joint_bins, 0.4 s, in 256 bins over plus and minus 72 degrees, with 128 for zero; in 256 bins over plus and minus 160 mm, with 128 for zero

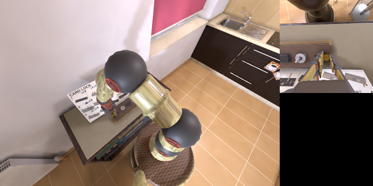R joints -26 4 42 106 1 27 -168, 419 196 75, -1 0 -100, -23 97 1, 22. Torso joints 257. Base. Camera 37 160 905, 47 -27 -84, -49 -87 0

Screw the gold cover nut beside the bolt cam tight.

128 129 127 128 128 128 195 30 128 128 128 128
